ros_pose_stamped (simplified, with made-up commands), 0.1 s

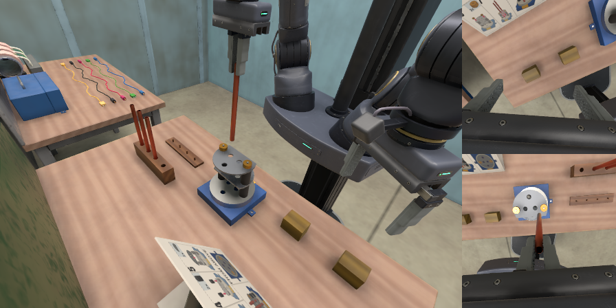R 427 -6 396, 0 0 -100, 22 -98 0, 12. L 365 324 282, 0 0 -100, -34 -94 0, 110. Base. Camera 694 397 552, -43 -64 -64, -86 52 5
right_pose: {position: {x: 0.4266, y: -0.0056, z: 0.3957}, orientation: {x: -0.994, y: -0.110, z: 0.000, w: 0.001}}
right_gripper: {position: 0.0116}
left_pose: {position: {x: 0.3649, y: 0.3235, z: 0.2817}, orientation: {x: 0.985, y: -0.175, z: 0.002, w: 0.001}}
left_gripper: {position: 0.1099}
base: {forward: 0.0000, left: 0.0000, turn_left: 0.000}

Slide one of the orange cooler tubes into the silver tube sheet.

right_pose: {position: {x: 0.4035, y: 0.0145, z: 0.3831}, orientation: {x: -0.994, y: -0.110, z: 0.001, w: 0.002}}
right_gripper: {position: 0.0000}
left_pose: {position: {x: 0.3649, y: 0.3236, z: 0.2817}, orientation: {x: 0.985, y: -0.175, z: 0.002, w: 0.001}}
base: {forward: -0.0001, left: 0.0000, turn_left: 0.000}
